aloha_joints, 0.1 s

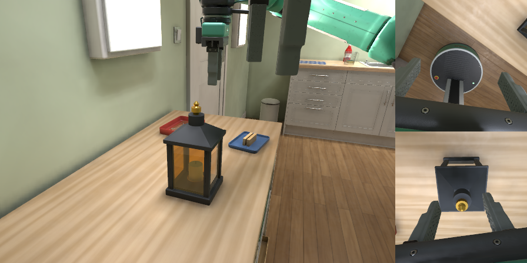R joints 119 45 -108 97 110 -91 65, 597 -255 326, 0 0 -100, 28 96 0, 60. L joints 118 22 -95 87 -64 97 -114, 575 51 403, 0 0 -100, 0 -100 0, 110. Torso joints 665. Camera 686 372 434, -7 -93 -37, -100 7 1
[2.059, 0.378, -1.654, 1.525, -1.124, 1.690, -1.986, 1.00, 2.079, 0.784, -1.885, 1.686, 1.921, -1.585, 1.128, 0.54, 0.665]

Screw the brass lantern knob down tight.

[2.058, 0.377, -1.654, 1.523, -1.125, 1.690, -1.988, 1.00, 2.106, 0.796, -1.863, 1.750, 1.947, -1.607, 1.187, 0.54, 0.665]
